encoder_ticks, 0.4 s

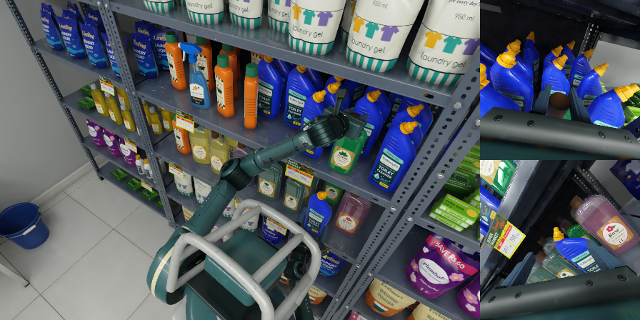R joints 8 1 -42 112 -57 -44 -91, 512 -2 235, 99 11 5, 12 -80 -59, 100. L joints 103 4 -51 71 30 -79 -139, 641 -6 639, 96 -17 -24, -18 -98 -1, 34. Torso joints 477. Base. Camera -144 -125 1168, 58 40 -71, 57 -82 -1
2142,2057,1565,3323,1404,1545,1009,100,3218,2095,1467,2852,2392,1152,468,34,477,0,0,2048

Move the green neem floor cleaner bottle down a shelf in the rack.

2141,2057,1565,3323,1404,1545,1010,100,3222,2091,1468,2841,2396,1153,462,0,478,0,0,2048
